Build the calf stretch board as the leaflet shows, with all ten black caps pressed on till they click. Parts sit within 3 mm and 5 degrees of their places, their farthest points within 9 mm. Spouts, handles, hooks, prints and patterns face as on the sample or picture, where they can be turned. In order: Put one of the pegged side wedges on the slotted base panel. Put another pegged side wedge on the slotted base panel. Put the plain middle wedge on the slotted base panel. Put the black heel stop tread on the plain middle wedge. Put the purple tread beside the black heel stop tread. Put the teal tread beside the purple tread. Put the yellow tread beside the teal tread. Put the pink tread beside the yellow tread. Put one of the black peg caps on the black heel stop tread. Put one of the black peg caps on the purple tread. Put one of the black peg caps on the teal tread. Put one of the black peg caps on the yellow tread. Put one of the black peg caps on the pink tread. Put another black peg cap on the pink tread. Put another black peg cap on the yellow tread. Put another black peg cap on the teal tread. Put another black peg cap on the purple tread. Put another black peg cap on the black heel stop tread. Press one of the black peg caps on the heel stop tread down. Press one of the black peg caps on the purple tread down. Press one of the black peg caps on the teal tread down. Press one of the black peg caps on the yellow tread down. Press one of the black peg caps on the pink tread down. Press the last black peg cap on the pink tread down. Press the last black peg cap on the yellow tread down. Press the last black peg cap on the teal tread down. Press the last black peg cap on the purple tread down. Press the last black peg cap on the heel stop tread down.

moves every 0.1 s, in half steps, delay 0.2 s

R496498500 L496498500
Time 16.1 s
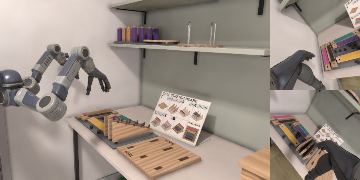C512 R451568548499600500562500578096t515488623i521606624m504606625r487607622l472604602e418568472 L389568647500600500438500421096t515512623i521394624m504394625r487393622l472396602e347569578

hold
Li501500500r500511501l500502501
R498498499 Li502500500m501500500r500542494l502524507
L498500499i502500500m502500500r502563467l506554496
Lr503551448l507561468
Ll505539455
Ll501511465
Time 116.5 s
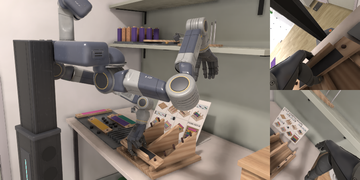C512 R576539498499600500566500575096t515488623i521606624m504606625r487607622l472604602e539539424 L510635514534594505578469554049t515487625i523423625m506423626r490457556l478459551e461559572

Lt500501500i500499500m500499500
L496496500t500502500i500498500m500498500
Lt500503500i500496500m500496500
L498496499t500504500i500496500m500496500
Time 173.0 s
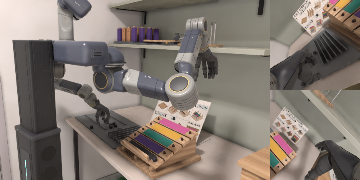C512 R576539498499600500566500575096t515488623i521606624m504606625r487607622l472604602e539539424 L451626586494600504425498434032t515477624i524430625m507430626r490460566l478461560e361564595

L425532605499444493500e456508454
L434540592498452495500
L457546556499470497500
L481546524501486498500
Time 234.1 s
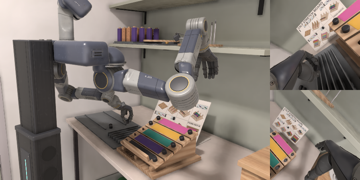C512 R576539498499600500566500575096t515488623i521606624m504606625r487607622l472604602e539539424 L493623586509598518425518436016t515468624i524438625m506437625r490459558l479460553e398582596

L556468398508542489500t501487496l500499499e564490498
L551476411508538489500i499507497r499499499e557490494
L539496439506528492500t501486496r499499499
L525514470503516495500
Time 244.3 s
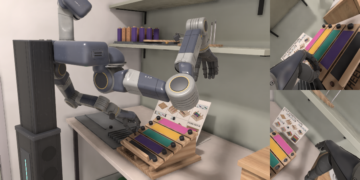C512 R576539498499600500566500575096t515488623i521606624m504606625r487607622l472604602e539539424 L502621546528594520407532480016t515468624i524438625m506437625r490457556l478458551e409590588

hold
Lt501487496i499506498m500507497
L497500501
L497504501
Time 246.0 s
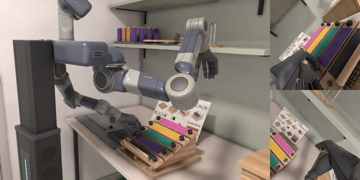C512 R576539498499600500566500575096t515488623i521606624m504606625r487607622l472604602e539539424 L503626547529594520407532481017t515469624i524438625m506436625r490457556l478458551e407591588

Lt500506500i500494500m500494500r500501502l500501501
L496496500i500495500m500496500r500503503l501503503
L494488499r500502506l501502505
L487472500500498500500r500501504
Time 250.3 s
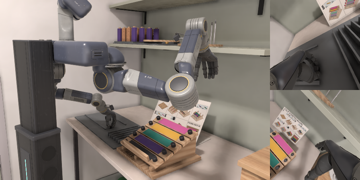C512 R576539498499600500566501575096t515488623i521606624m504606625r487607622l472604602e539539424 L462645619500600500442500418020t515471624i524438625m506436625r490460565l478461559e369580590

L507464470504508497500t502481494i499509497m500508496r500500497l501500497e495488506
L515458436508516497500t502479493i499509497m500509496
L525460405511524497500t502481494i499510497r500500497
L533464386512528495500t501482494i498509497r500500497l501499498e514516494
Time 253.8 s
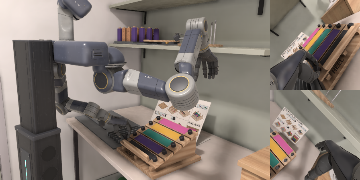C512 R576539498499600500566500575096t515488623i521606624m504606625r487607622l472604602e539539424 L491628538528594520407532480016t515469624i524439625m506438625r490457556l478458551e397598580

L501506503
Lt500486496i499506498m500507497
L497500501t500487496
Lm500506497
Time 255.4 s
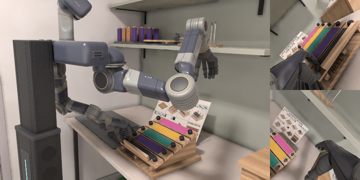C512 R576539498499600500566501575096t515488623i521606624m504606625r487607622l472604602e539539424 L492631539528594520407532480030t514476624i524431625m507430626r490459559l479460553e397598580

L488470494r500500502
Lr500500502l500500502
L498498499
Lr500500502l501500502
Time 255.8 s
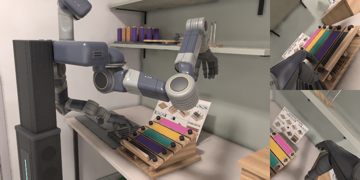C512 R576539498499600500566500575096t515488623i521606624m504606625r487607622l472604602e539539424 L489624538528594520407532480032t515477624i524430625m507429626r490459564l478460557e397599579

Li499499500
Lt515494500i500489501m500495501
Lt539476493i502464497m500474504r500502514l500502505
Lt550456478i503440482m499450499r496477546l497494528
Lt536442462i502444474m498430479r492426548l487460544
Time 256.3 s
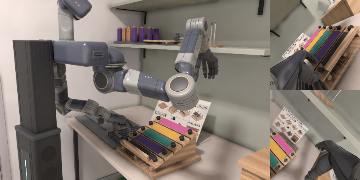C512 R576539498499600500566501575096t515488623i521606624m504606625r487607622l472604602e539539424 L490624537528594520407532480033t518476625i524427626m507428626r490459566l479461559e397599579

Lt502440455i501465477m498446474r492396513l479423524
Li500485486m498470479l484425497
Lt491483486i500496496m499494495r501473487l494464489
Lt496499501i496510510m499508507r501498498l499490493
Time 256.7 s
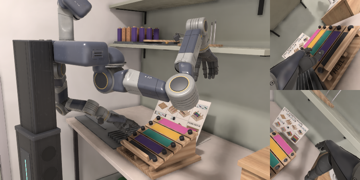C512 R576539498499600500566500575096t515488623i521606624m504606625r487607622l472604602e539539424 L490624537528594520407532480041t570416589i527363604m505357612r483392620l463424605e397599579

Lt498515510i490539526m499548522r501525515l501507505
Lt488529513i491572527m500590503r503567511l507535512
Lt477541507i496578514m502592464r506592477l516570494
Lt469543495i499551502m503556453r506570452l516566466
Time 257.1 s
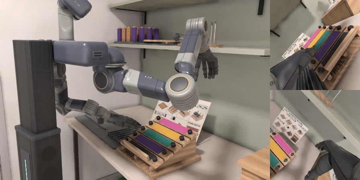C512 R576539498499600500566500575096t515488623i521606624m504606625r487607622l472604602e539539424 L490624537528594520407532480019t557402580i522372612m504365617r483367608l459385593e397599579

Lt477530493r503529453l505538458
Lt487515496m501503490l505510475
Lt495504498i500504499m500501494r501500492l504500494
Lt498502499i500504499m500500495l501500496
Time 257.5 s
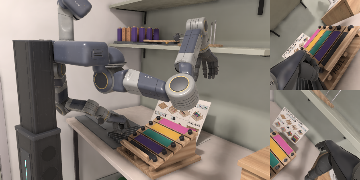C512 R576539498499600500566500575096t515488623i521606624m504606625r487607622l472604602e539539424 L490624537528594520407532480000t528450583i517446626m506456581r489460574l474461570e397599579

L494498499497492494500i500504499
L492498498491480486500t498502499
L489498499489470478500
L488500501489466474500
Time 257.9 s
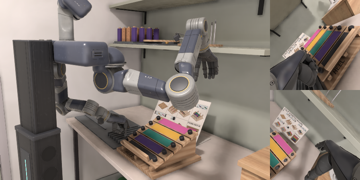C512 R576539498499600500566501575096t515488623i521606624m504606625r487607622l472604602e539539424 L489624537530594519408534478000t523455581i517451625m506457575r490460566l477461560e396599579

L491508500491474477500
L497516501494482486500
L501518503497492492500
L503520504499498497500
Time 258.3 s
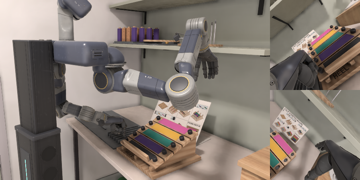C512 R576539498499600500566500575096t515488623i521606624m504606625r487607622l472604602e539539424 L488625537541589520422545456000t521456581i517452625m506457574r490460566l477461560e394602574

L503526506
L506528505
L504532509
L505538512
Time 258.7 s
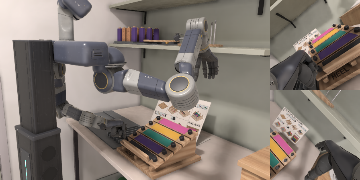C512 R576539498499600500566501575096t515488623i521606624m504606625r487607622l472604602e539539424 L489628538543588520426547453000t521456581i517452624m506457574r490460566l477461560e394602574

L510540507i500498501
L512538504
L505540503
L501540503
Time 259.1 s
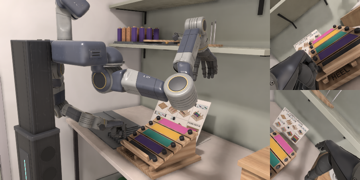C512 R575539497500600500566500575096t515488623i521606624m504606625r487607622l472604602e539539424 L490629538546587520427549453000t521456581i517454624m506457574r490460566l477461560e394602574

Li499497501
L505538507i500499500
hold
hold
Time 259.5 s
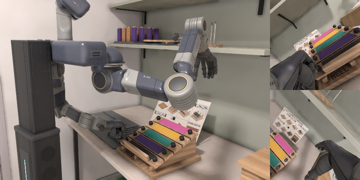C512 R575539497500600500566500575096t515488623i521606624m504606625r487607622l472604602e539539424 L489629538546587520427550453000t521456581i517451625m506457574r490460566l477461560e394602574

L498502504
L495472502i500499500
L514458512
L533462524i500499500
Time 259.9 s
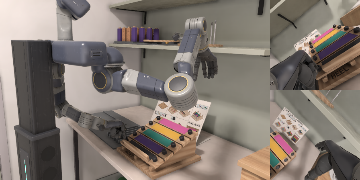C512 R575539498500600500566500575096t515488623i521606624m504606625r487607622l472604602e539540424 L488629538544587520426548453000t521456581i517452625m506457574r490460566l477461560e394602574

L547474531
L549484535i500499500
L536502526t500499500i500499500
L516516513i500499500
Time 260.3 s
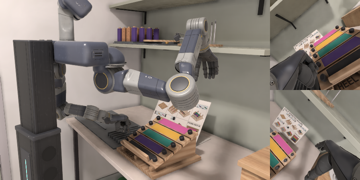C512 R576539498499600500566500575096t515488623i521606624m504606625r487607622l472604602e539539424 L496622542543588520425547453000t521457580i518455624m506457574r490460566l477461560e395604571

L506524505i500499500
L504528505
L503530508i500499500
L506536510
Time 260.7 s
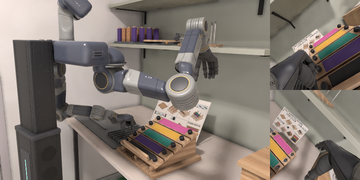C512 R576539498499600500566501575096t515488623i521606624m504606625r487607622l472604602e539539424 L501624546543588520426547453000t521457580i518456623m506457574r490460566l477461560e395605569

L510538507i499498501
L510538503
L504538502i499497501
L501540503i499495502
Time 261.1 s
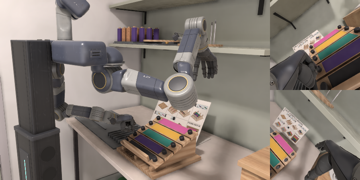C512 R575539497500600500566500575096t515488623i521606624m504606625r487607622l472604602e539539424 L501624546545587520427549453000t521457581i518456623m506457574r490460566l477461560e395604569

L502538505i499495502
Li499495502
Li499495501
Li499497501
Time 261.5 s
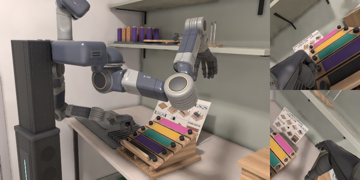C512 R575539497500600500566500575096t515488623i521606624m504606625r487607622l472604602e539539424 L501624546546587520427549453000t521456581i517453624m506457574r490460566l477461560e395604570

L507530508i499496501
L500502504i499495501
L498472504i499496501
L513458514i499496501e505512473
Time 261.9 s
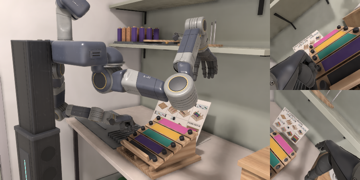C512 R575539497500600500566500575096t515488623i521606624m504606625r487607622l472604602e539539424 L500624545545587520427549453000t521456580i517452625m506457574r490460566l477461560e395604570

L531462523i500499500e512514464
L544474532i500501500e526510471
L551486536e536502492
L536502526e524498501
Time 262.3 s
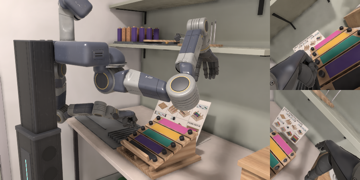C512 R577539498499600500566501575096t515488623i521606624m504606625r487607622l472604602e540539424 L504618549543588520425547453000t521456580i517451625m506457574r490460566l477461560e397607565

L518514514
L505522507
L504526505
L503532508
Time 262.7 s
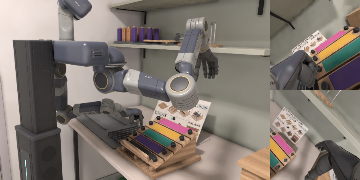C512 R576539498499600500566501575096t515488623i521606624m504606625r487607622l472604602e539539424 L512618554542588520425547453000t521456580i517452625m506457574r490460566l477461560e401607564

L504540509
L510540507
L510540503
L505540503
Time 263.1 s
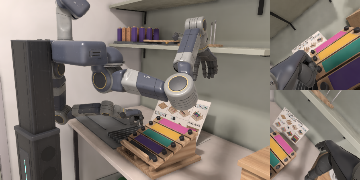C512 R575538497500600500566500575096t515488623i521606624m504606625r487607622l472604602e539539424 L513618554545587520426549454000t521456580i517453624m506457574r490460566l477461560e400607563

L499540502i500498501
Li500498501
hold
L504538505
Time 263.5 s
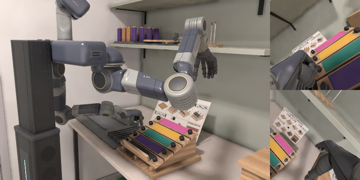C512 R575539497500600500566500575096t515488623i521606624m504606625r487607622l472604602e539539424 L513618554546587520427550454000t521456580i517451625m506457574r490460566l477461560e400607562

Li500501500
L504532505
L499504502i500502499
L495474502
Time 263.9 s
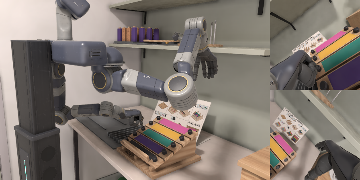C512 R575539497500600500566500575096t515488623i521606624m504606625r487607622l472604602e539539424 L512619554546586521427550454000t521456580i517450625m506457574r490460566l477461560e400608562

L511460513e534488527
L531462523e551478540
L546474533i500498501e556472543
L551482536
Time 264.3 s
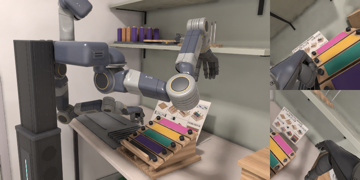C512 R577539498499600500566501575096t515488623i521606624m504606625r487607622l472604602e539539424 L515614556543588520425547453000t521456580i518454624m506457574r490460566l477461560e403607565

L536498526
L516514513
L504524505
L503528504
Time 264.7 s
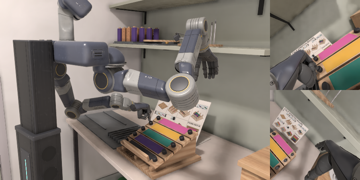C512 R576539498499600500566501575096t515488623i521606624m504606625r487607622l472604602e539539424 L524612562542588520425547453000t521456580i518452625m506457574r490460566l477461560e413602572

L503534506
L504538509
L508540506i499499500
L508540502
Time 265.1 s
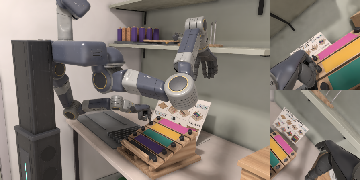C512 R575538497500600500566500575096t515488623i521606624m504606625r487607622l472604602e539539424 L525613562545587520426549453000t521456580i518453624m506457574r490460566l477461560e412602571

L504540500i499498501
L499540502i500499500
L499540502i499499501
Li500499500
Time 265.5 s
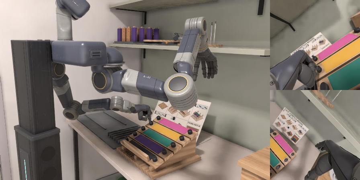C512 R575539498500600500566500575096t515488623i521606624m504606625r487607622l472604602e539539424 L525613562546586521427550454000t521456580i517452624m506457574r490460566l477461560e412602571

L502540505
hold
hold
L496504500i499499501e509492509
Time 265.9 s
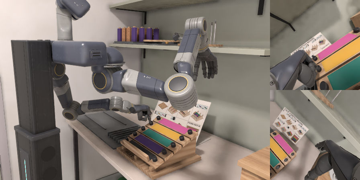C512 R575539497500600500566500575096t515488623i521606624m504606625r487607622l472604602e539539424 L524613562546586521427550454000t521456580i517451625m506457574r490460566l477461560e412603570

L494474499e518486518
L514458512i500502499
L531462523
L545474535i500502499
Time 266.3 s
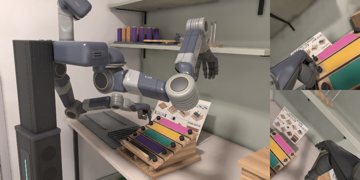C512 R577539498499600500566501575096t515488623i521606624m504606625r487607622l472604602e539539424 L525610562543588520426547453000t521456580i517451625m506457574r490460566l477461560e413602572

L550484538i500502499
L536500526i500502500
L515514510
L504524505e500500500
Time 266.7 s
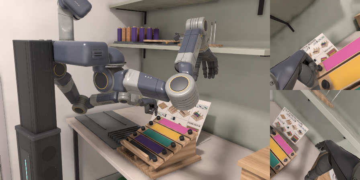C512 R576539498499600500566500575096t515488623i521606624m504606625r487607622l472604602e539539424 L535606569543588520425547453000t521456580i517453624m506457574r490460566l477461560e422596577

L503528504i500499501
L503532508
L503540511i499497501
L508540506
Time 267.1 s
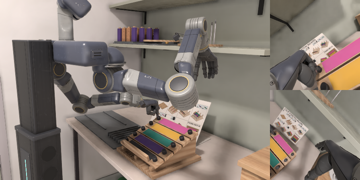C512 R575539498500600500566500575096t515488623i521606624m504606625r487607622l472604602e539539424 L536608570544587520426549453000t521456580i518455624m506457574r490460566l477461560e423595577

L508540502
L504540502i499496501
L498540504i499495502
hold
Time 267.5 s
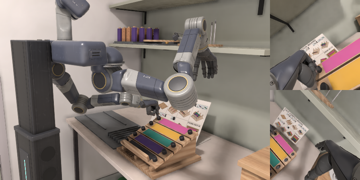C512 R575539497500600500566500575096t515488623i521606624m504606625r487607622l472604602e539539424 L537608570545587521427550453000t521456580i518455624m506457574r490460566l477461560e423595577

Li499495502
hold
hold
L496506503
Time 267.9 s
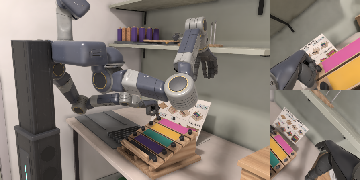C512 R575539497500600500566500575096t515488623i521606624m504606625r487607622l472604602e539539424 L536608570546587521427550454000t521456580i517453624m506457574r490460566l477461560e423596577

L490476497
L503464481e525482509
L514470460i500502499
L532484431i501503499
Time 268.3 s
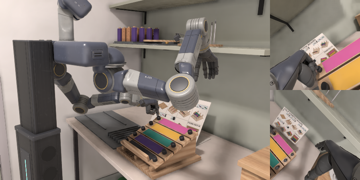C512 R577539498499600500566501575096t515488623i521606624m504606625r487607622l472604602e539539424 L536605569543588520426547453000t521456580i517449626m506457574r490460566l477461560e423595577

L550490409
L563496397500498500500i500501500e592464453
L568500396i500501500e592458444
L570502397e586458430
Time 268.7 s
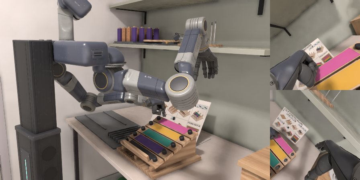C512 R576539498500600500566500575096t515488623i521606624m504606625r487607622l472604602e539539424 L543602556543588520425547453000t521456580i517451625m506457574r490460566l477461560e436591574

L566502395e578456419
L562502399e568454414
L556504410e557454412
L545508436
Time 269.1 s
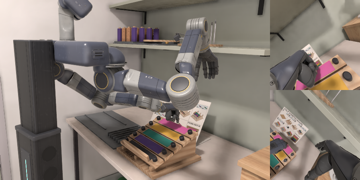C512 R576539498499600500566501575096t515488623i521606624m504606625r487607622l472604602e539539424 L561603531542588521426547452000t521456580i517452625m506457574r490460566l477461560e455581559

L529512461
L515518488
L506520501
L503526506
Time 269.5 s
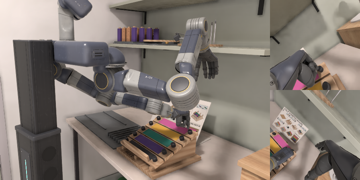C512 R576539498499600500566500575096t515488623i521606624m504606625r487607622l472604602e539539424 L570605518542588521426547452000t521456580i517452625m506457574r490460566l477461560e464573543

L504528505
L503532508
L503538511
L507540508i500498500
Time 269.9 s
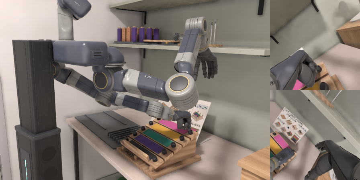C512 R575539498500600500566500575096t515488623i521606624m504606625r487607622l472604602e539539424 L571608519544588520426548452000t521456580i517453624m506457574r490460566l477461560e464573541

L507540504
L502540505
L495540506i499497501
hold
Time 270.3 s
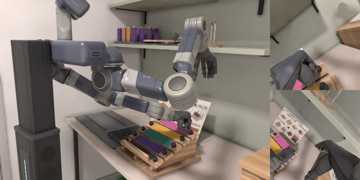C512 R575539498500600500566500575096t515488623i521606624m504606625r487607622l472604602e539539424 L572608518545587521427549452000t521456580i518454624m506457574r490460566l477461560e465573540

L498538508499498506500i499497501
Li499497501
hold
L500532509i500499500
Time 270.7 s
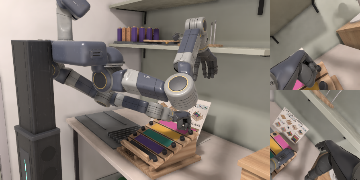C512 R575539498500600500566500575096t515488623i521606624m504606625r487607622l472604602e539539424 L571608518545587520427549452000t521456580i517451625m506457574r490460566l477461560e464573540

L495504506
L486476502
L471476487
L451492472i500498501
